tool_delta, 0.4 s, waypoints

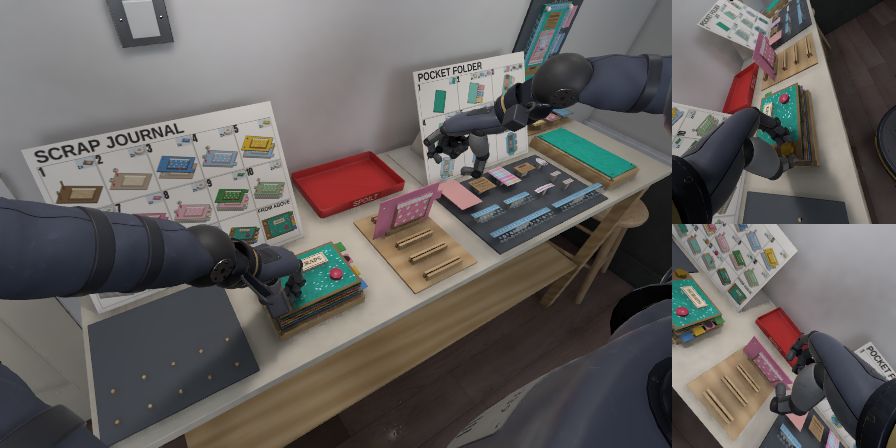R 235 380 555, 0 100 0, -77 0 64, 23, tips 16 20 107, 17 74 107, 6 44 74, -10 40 66, -22 39 59. L -62 520 351, 0 100 0, -61 0 -80, 16, tips 16 -31 124, 24 -61 125, 7 -62 125, -10 -43 56, -22 -42 51. Base. Camera 598, 4 69 72, 100 -6 0

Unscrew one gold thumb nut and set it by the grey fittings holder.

R501501500500500500499t500500500i500500500m500500500r500500500l500500500 L500500500500500479485t502476491i498512496m499513495r500500500l500500500
